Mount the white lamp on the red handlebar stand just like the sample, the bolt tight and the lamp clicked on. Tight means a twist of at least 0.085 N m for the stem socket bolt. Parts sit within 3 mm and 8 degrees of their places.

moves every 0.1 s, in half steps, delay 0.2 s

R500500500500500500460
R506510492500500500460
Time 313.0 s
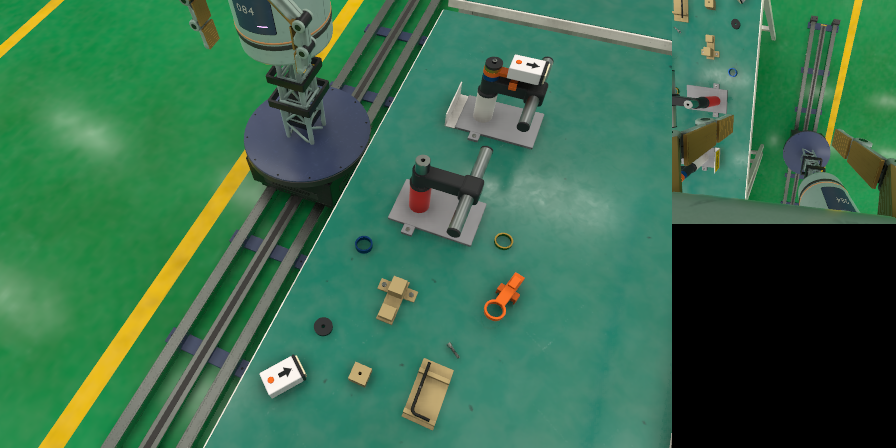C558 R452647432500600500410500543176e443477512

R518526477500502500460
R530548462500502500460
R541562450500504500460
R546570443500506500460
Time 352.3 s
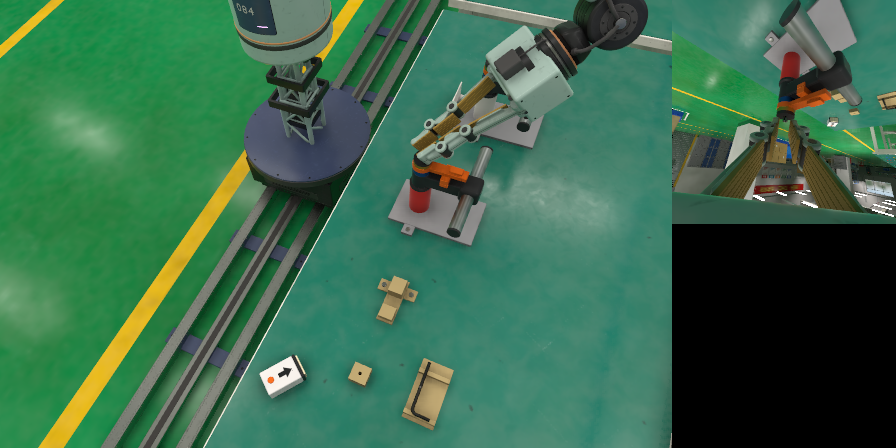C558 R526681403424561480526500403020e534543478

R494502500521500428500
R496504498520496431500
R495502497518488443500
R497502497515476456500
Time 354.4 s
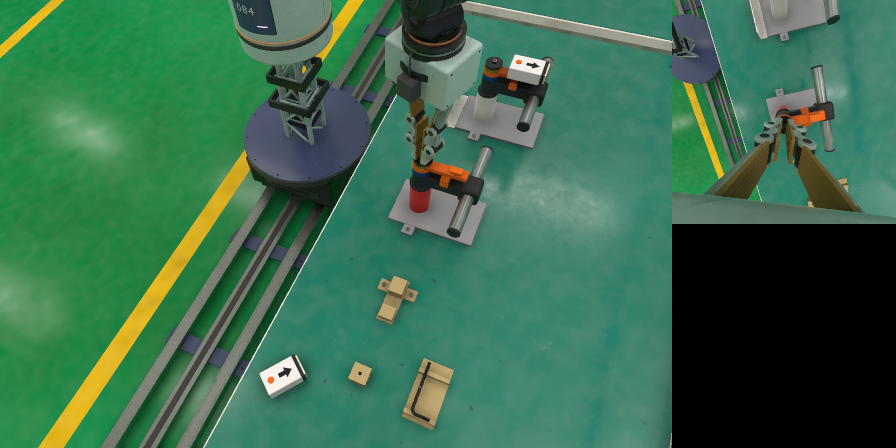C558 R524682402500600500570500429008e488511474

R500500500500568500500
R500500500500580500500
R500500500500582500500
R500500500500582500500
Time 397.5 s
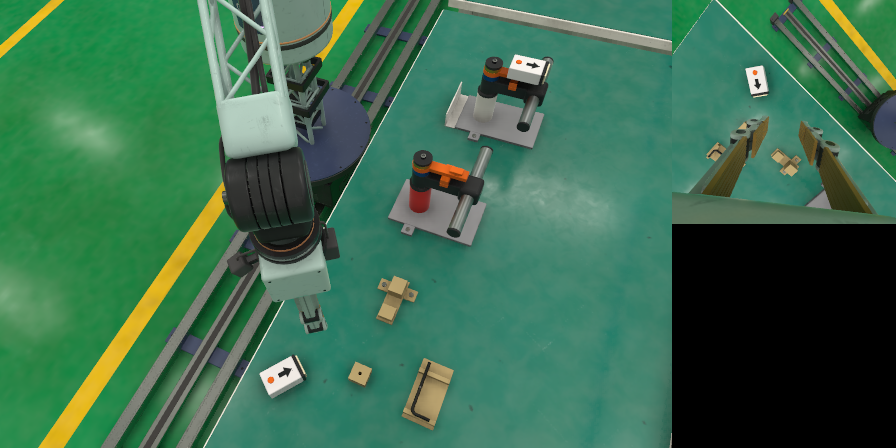C558 R471698333500600502479498598062e457553434

R445548428494474500500
R454544439493476501500
R467538454494482502500
R480528470494488502500
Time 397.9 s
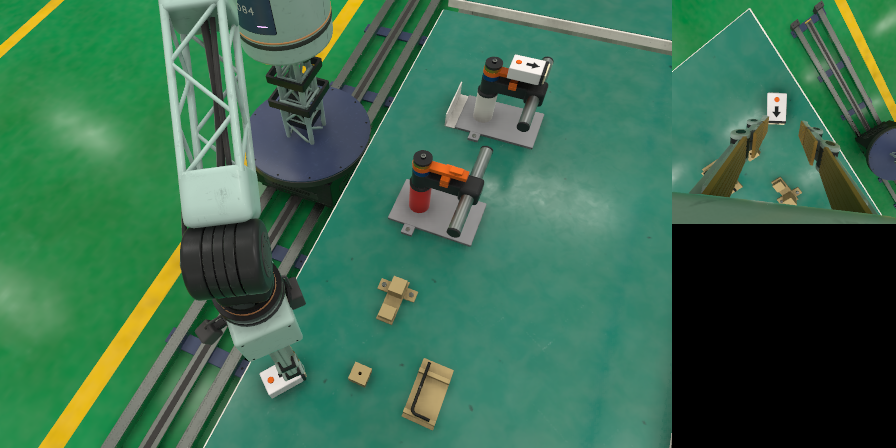C558 R459708318501600502460498592062e450574425

R492516484496494501500
hold
hold
hold
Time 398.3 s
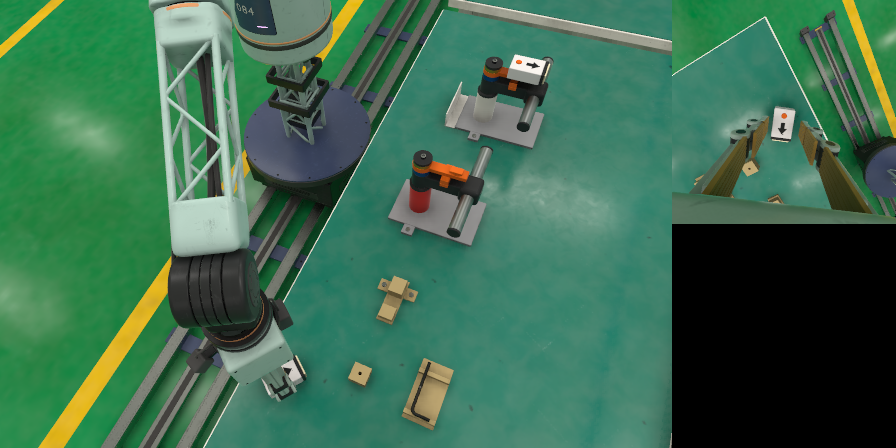C558 R455713312501600501453499588062e447585421

R500514500
R502530499
R502546499
R502548499
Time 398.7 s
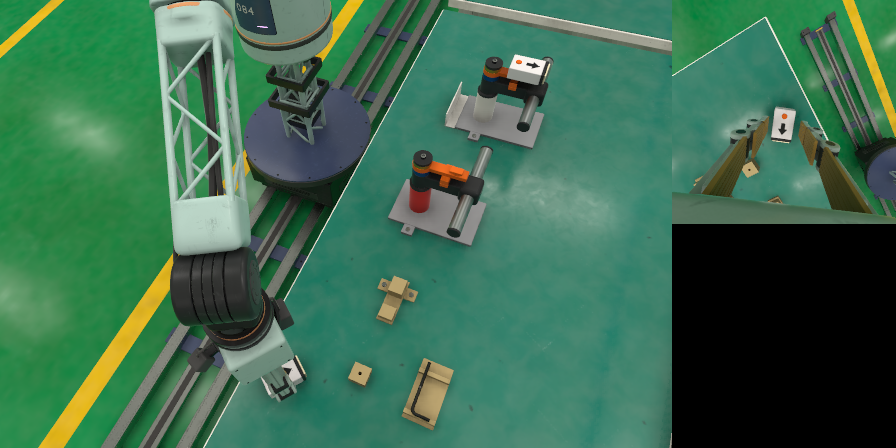C558 R455715313500600500453500588062e447584421

R500532500
hold
R500498500
hold
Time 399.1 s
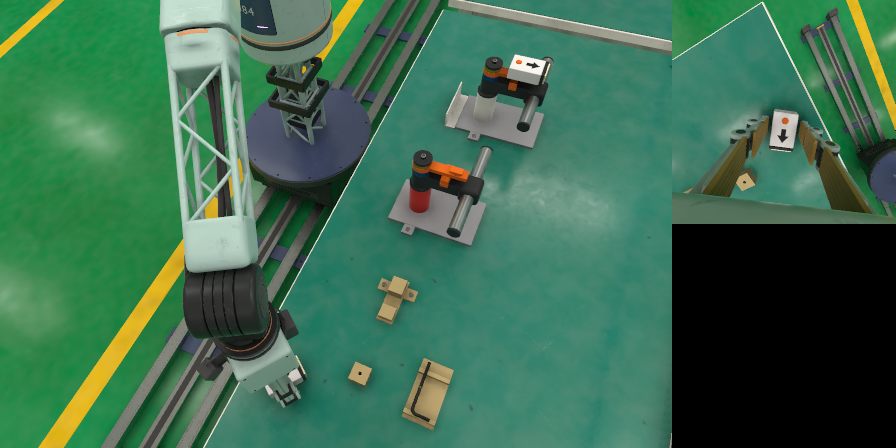C558 R455723312500600500453500588062e447591420

hold
hold
R500498500498500501473
hold
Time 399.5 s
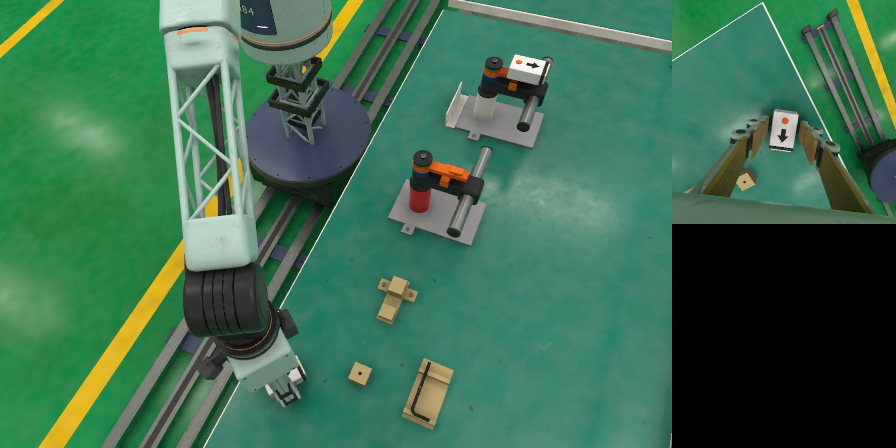C558 R455723312500600500453500588062e447590420

hold
hold
hold
hold
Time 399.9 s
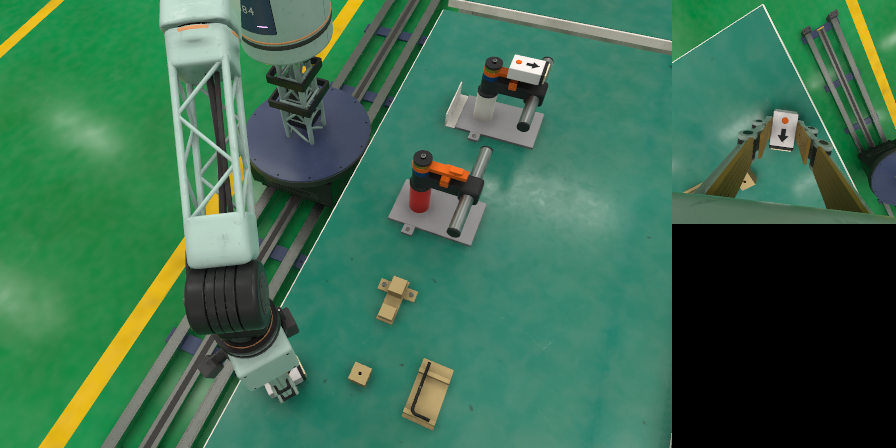C558 R455722312500600499453500588043e448589420

R501488502
R503462503
R509430508
R517404517502502499500
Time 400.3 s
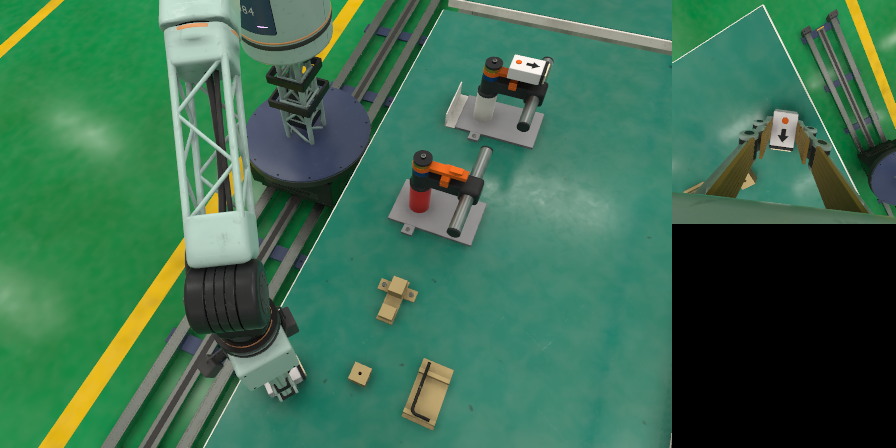C558 R455721312500600499453500588043e448588420

R529394528503506500500
R541398539503510500500
R552410550503516500500
R560420559503520500500
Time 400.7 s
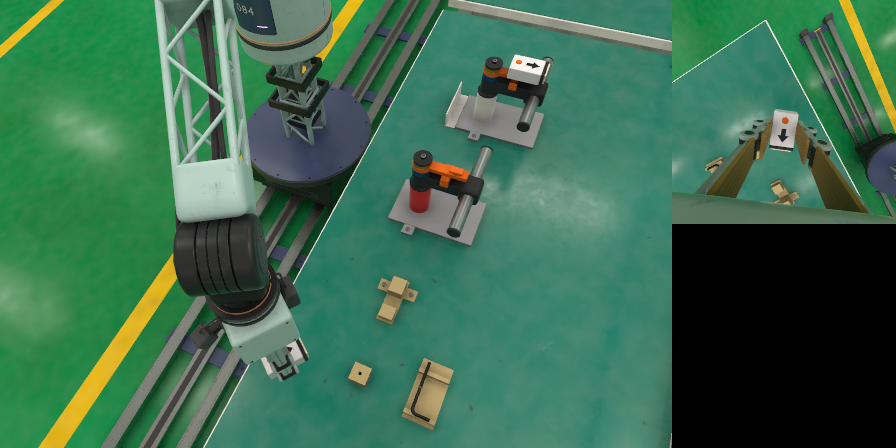C558 R459701317500600498456502590043e449572425

R568432566504520499500
R573442569504522499500
R576454575504524499500
R578460578504524499500
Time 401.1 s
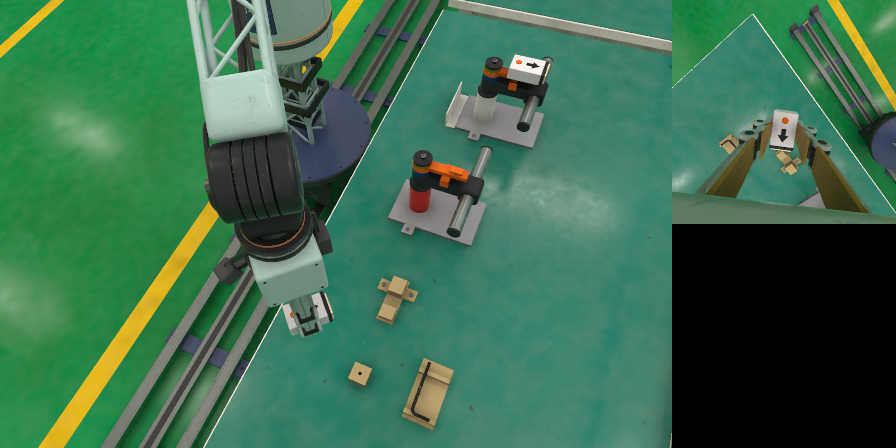C558 R473685329500600497469502595043e456551435

R581468578504524499500
R581474578504524499500
R584480581504524499500
R584486581504526499500
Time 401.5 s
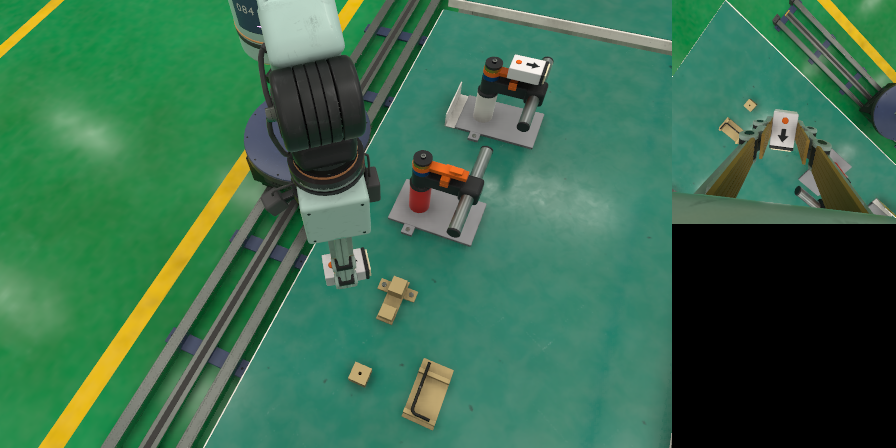C558 R489677346500600498486502599043e465535446

R584490581504526499500
R585496580504526499500
R584498581504526499500
R582504580504526499500
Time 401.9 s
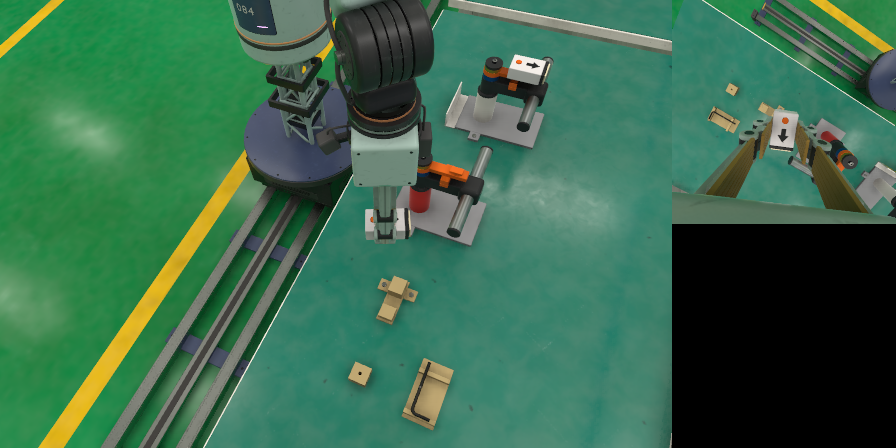C558 R506675363499600498505502600043e475525456

R582506580503526497500
R584510578503528497500
R579516575503526497500
R569518567502524499500
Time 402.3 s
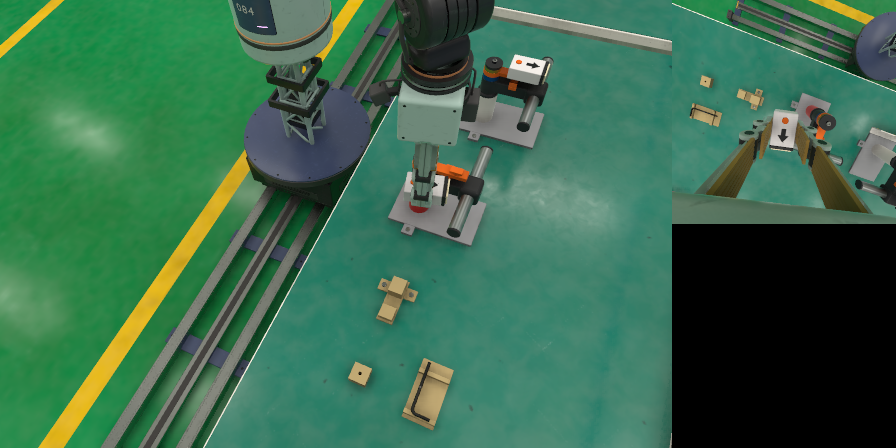C558 R524676380500600499525501597043e485519465

R552520553502520499500
R537522534503514497500
R520518520503508497500
R508510506
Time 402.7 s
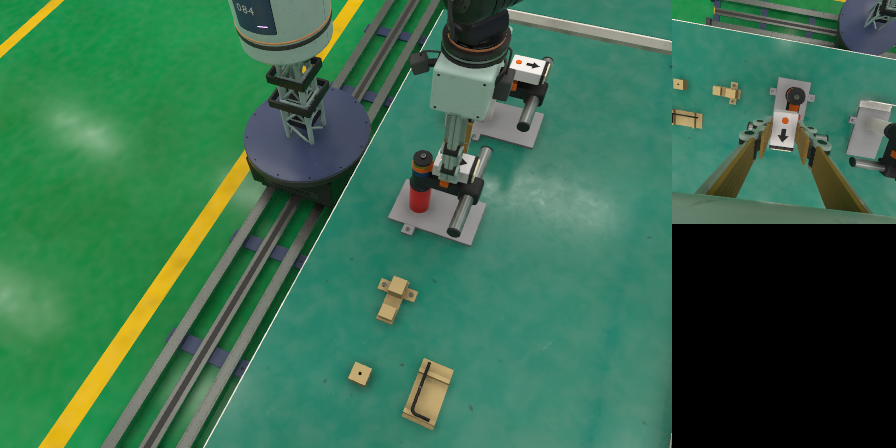C558 R537679393499600498541502591043e494517472

hold
hold
hold
R500504500
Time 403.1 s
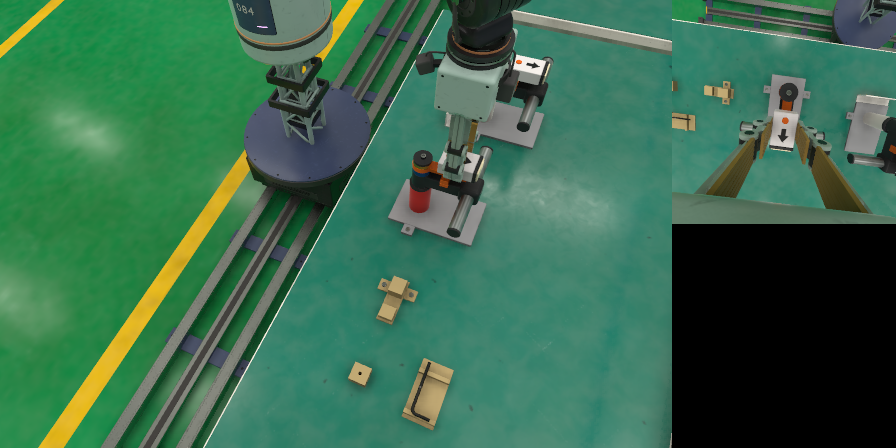C558 R539681395500600500543500590043e496518472

R500510500
R500514500
R500514500
R500516500
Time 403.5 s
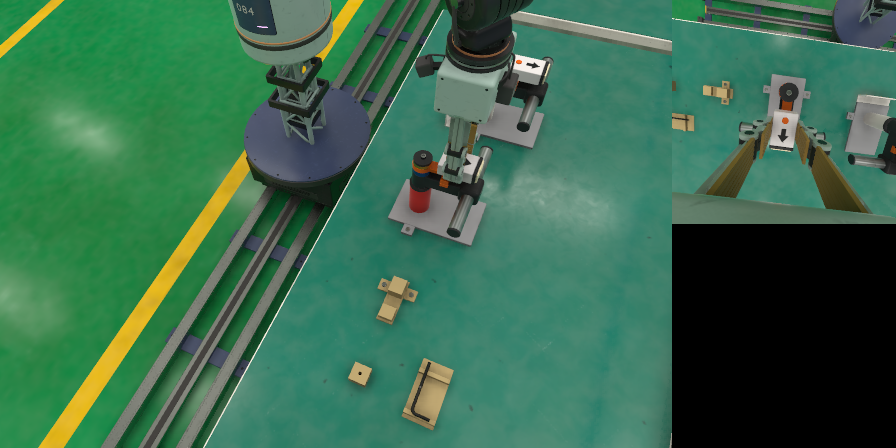C558 R539683395500600500543500590043e496518471

R500520500
R502522499
R502528499
R502530499
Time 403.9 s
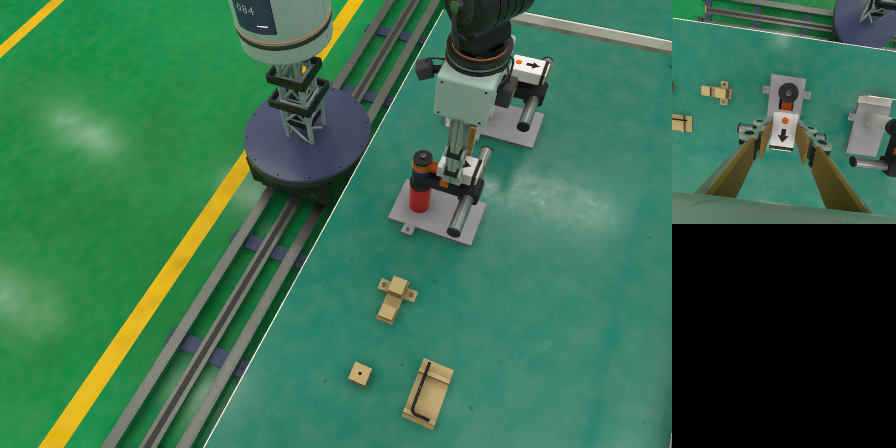C558 R539684395500600500543500590043e497519471

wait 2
R502518499
R502506499
R502500499
R502496499
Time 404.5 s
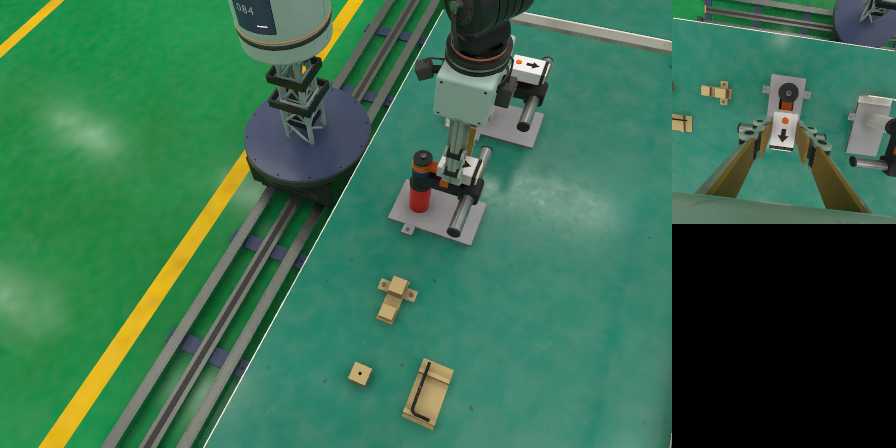C558 R539684395500600500543500590043e497520471

R502494499
hold
hold
R500500500
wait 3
R500500500500500500521
hold
hold
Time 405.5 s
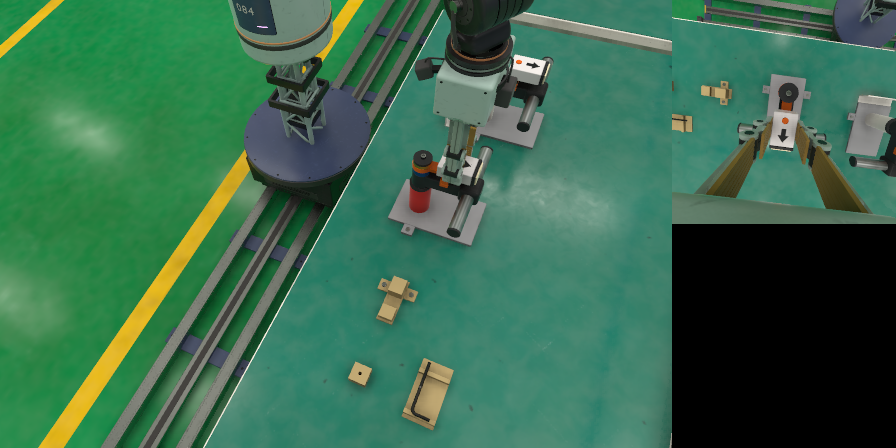C558 R539684395500600500543500590043e497519471

hold
hold
hold
R500490500
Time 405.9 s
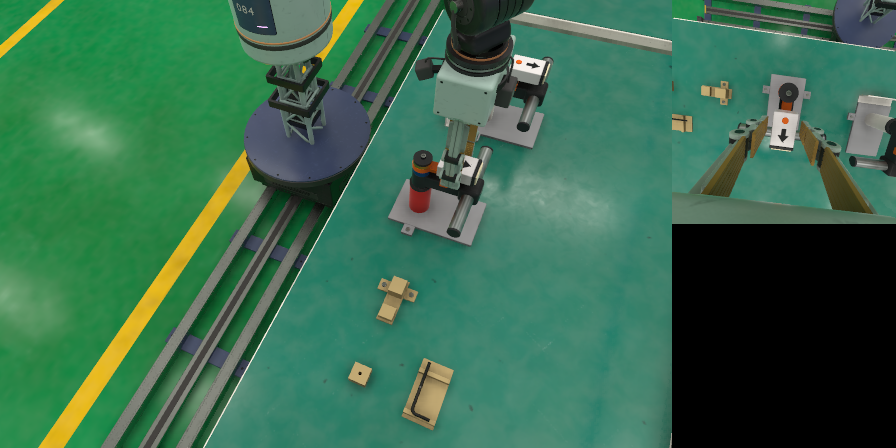C558 R539684395500600500543500590064e497519471

R500464500
R504432505
R510408515
R513406528
R518416540
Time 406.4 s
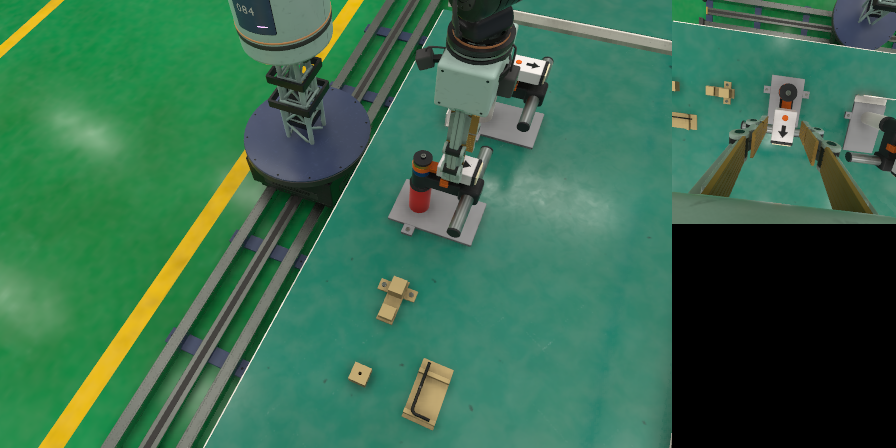C558 R539677395500600499543500590064e495515474

R520436543
R519458539
R513478528
R507492512
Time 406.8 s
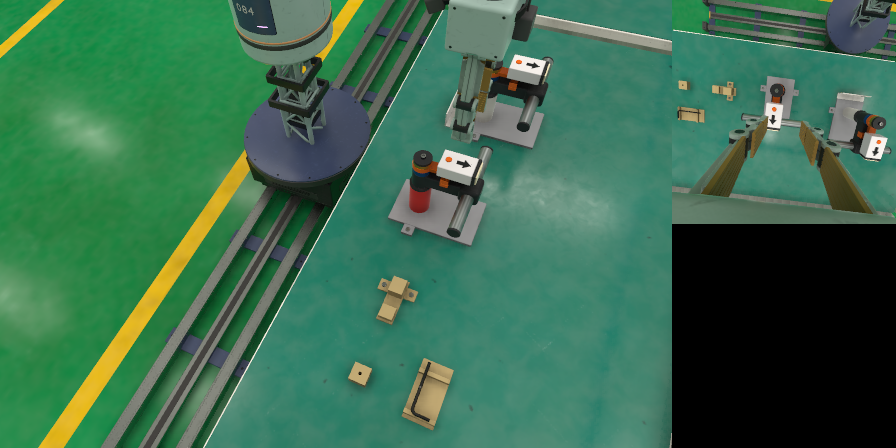C558 R543659403500600499543501590064e493505485

R503498503
hold
hold
hold
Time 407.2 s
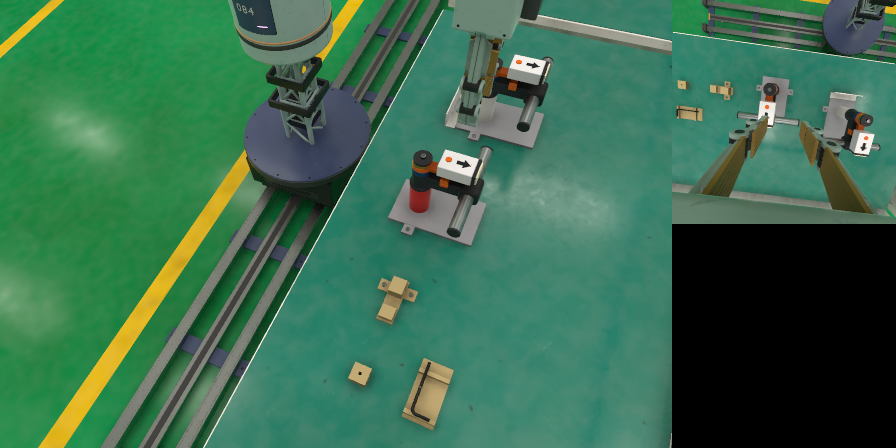C558 R545656406500600499543501590064e493502488

hold
hold
hold
hold
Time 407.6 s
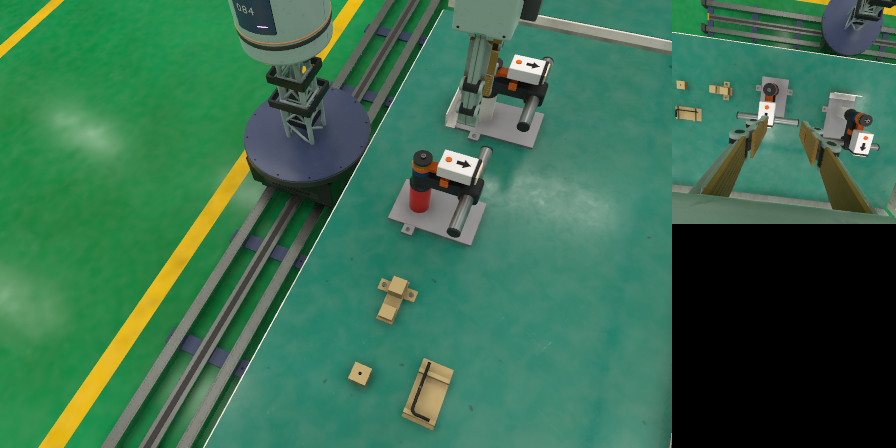C558 R544656406500600500543500590064e493503488

hold
hold
hold
hold
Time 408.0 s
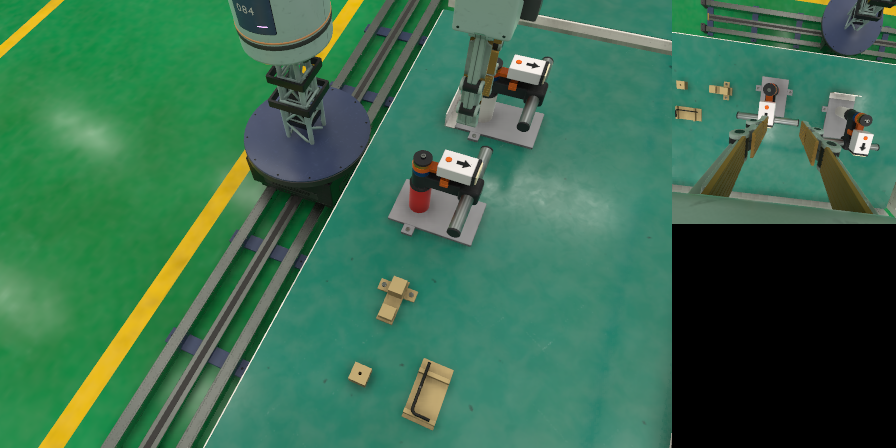C558 R544656406500600500543500590064e493503488

done
